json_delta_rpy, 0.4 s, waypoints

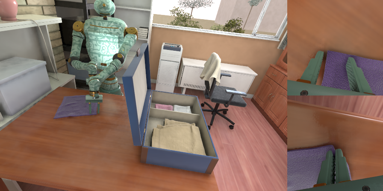R 424 16 36, 20 9 -98, -42 91 0, 4. L 652 113 16, 34 7 -94, 36 -93 6, 43. Base. Camera 1462 524 709, -85 -7 -52, -14 99 9

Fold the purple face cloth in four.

{"right": {"position": {"x": 0.6, "y": -0.3, "z": -0.6}, "rotation": {"roll": 0.2, "pitch": 0.1, "yaw": 0.0}, "grip": 0.01}, "left": {"position": {"x": 3.3, "y": -7.8, "z": -1.5}, "rotation": {"roll": -1.3, "pitch": -0.7, "yaw": -0.3}, "grip": 0.29}}
